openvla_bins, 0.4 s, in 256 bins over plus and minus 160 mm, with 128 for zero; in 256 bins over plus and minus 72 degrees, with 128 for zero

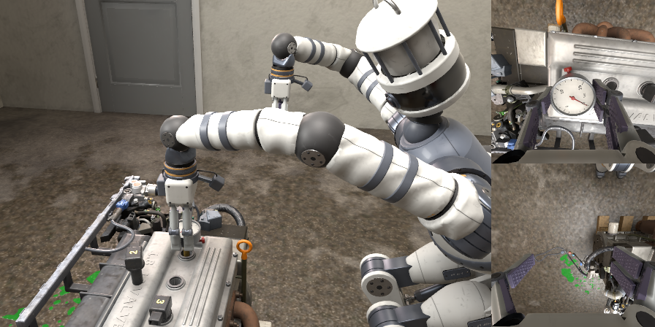R 100 -112 1198, -1 89 46, -13 46 -88, 120. L -129 148 871, -1 89 46, -3 46 -89, 64. Camera 1167, 1 -89 -46

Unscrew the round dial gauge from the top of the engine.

128 128 128 128 128 128 255 128 128 127 129 49 87 119
